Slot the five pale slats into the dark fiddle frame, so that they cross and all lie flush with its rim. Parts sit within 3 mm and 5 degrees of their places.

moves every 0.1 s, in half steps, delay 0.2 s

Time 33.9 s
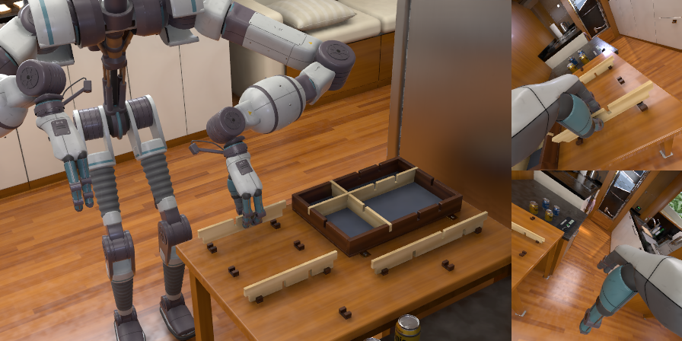C531 R392711594500600500541500409119t521486652i530630654m506630655e278706639 L483763636502600495449505586003t522456653i530433654m506432655e549706746

L559462522500476500500e515476528
L579478531502468501500e516478542
L594488536502462501500e515480549
L602494538502460501500e514480550
L604496539500458500500e512482550
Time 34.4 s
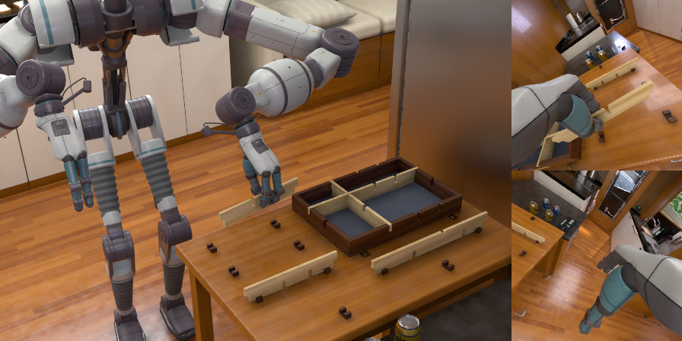C531 R392711594501600500541500409119t521486652i530630654m506630655e278706639 L500752643502600496430505572003t522456653i530433654m506432655e553697754

L604498539500458500500e509482548
L604500539503458499500e509482543
L604500539503458499500e506484540
L604500539501458498500e505486537
L604498539501458498500e505484534
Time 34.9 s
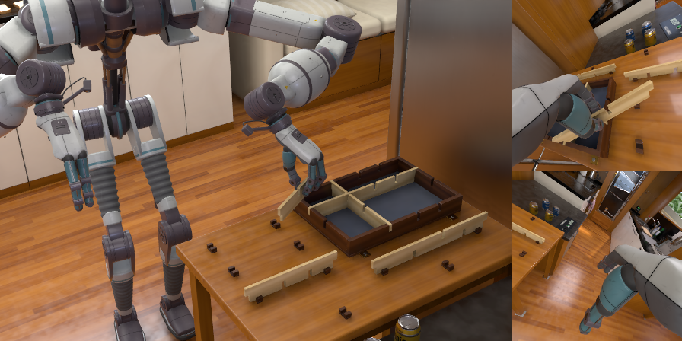C531 R392711594501600500541500409119t521486652i530630654m506630655e278706639 L524752652503600498410503544003t522456653i530433654m506432655e556693765

L604500539501458498500e505486530
L604498539501458498500e504486527
L604500539501458498500e503488524
L604498539501458498500e501488519
L603500541501458498500e501490514
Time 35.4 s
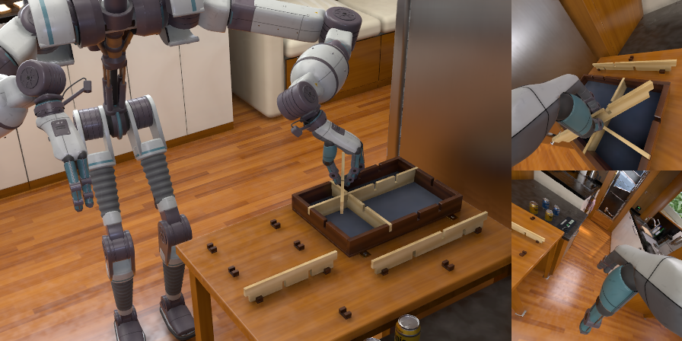C531 R392711594501600500541500409119t521486652i530630654m506630655e278706639 L554752663503600499400503504003t522456653i530433654m506432655e557688776

L601500540501458498500
L604504539501458498500
L602508538501460498500
L592516535501464498500
L579520531500468496500
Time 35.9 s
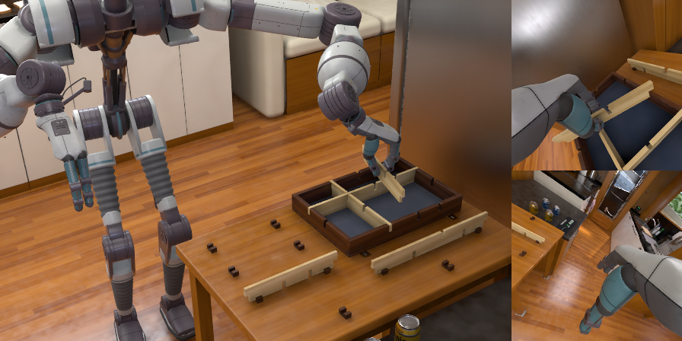C531 R392711594501600500541500409119t521486652i530630654m506630655e278706639 L579752673503600501405503470003t522456653i530433654m506432655e557687778

L557518521500476496500e500502491
L535514512501486498500
L516506504501494498500
hold
hold
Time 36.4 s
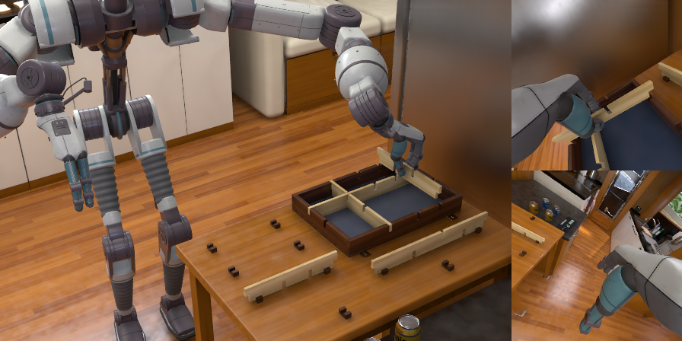C531 R392711594500600500541500409119t521486652i530630654m506630655e278706639 L595757679504600502414504449003t522456653i530433654m506432655e557688777

hold
L499508502499500502500
L501518503
L503528504501498503500
L500530500
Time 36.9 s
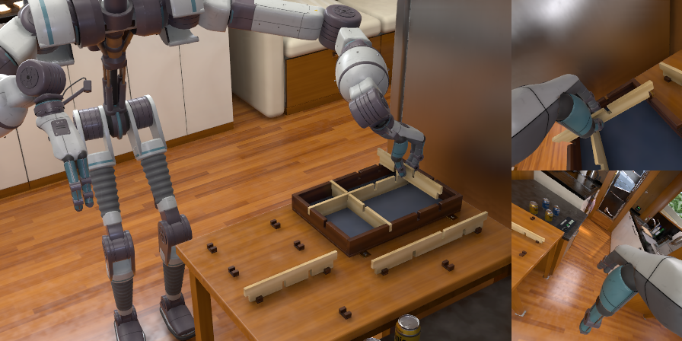C531 R392711594500600500541500409119t521486652i530630654m506630655e278706639 L595758679503600502414504449003t522456653i530433654m506432655e557688777

L499528497500500500500
L500522500
L500516500
L500512500
L500510500
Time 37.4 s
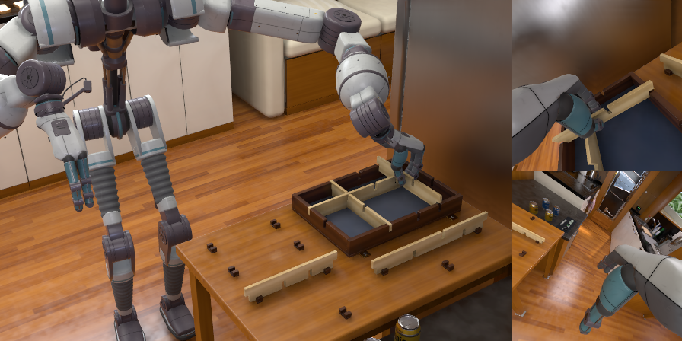C531 R392711594500600500541500409119t521486652i530630654m506630655e278706639 L595765679503600503414504449003t522456653i530433654m506432655e557691776

L500508500
L500506500
hold
hold
hold
